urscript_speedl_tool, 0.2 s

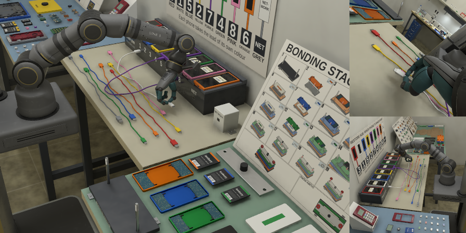R -10 772 1297, 16 98 -14, -83 5 -56, 0, tips 15 32 91, 16 45 92, 6 37 59. Base. Camera 802, 1 54 84, 100 -2 0

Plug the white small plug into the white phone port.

speedl(in_tool([-0.009, -0.001, -0.006, 0.00, 0.02, 0.00]), a=5)
rq_move(255)
set_thumb([0.000, 0.000, 0.000])
set_index([0.000, 0.000, 0.000])
set_middle([0.000, 0.000, 0.000])
set_base([-0.003, 0.186, 0.00])
